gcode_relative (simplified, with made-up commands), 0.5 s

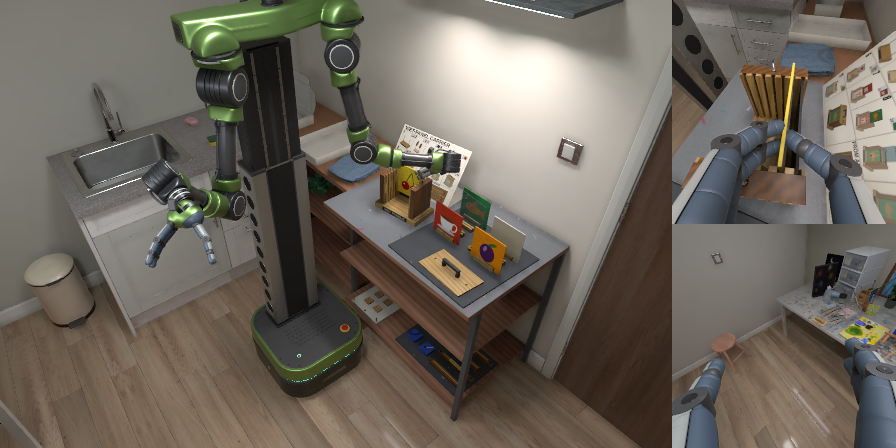R 472 -557 560, 71 -50 -50, -57 -82 0, 126, tips 0 -75 146, 12 74 147, -12 74 147. L 166 552 202, -74 -22 -64, -22 97 -8, 0, tips 0 8 144, 12 -7 146, -12 -7 145. Base. Camera 1389 -717 1331, -65 43 -63, 58 81 -4

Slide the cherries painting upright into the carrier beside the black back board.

T2 G91 G1 X0.0 Y0.0 Z0.0 A0.0 B0.0 C0.0 S0.6
T2 M100 (thumb) 0.0 27.7 15.2
T2 M100 (index) 0.0 -26.4 14.7
T2 M100 (middle) 0.0 -28.0 16.6
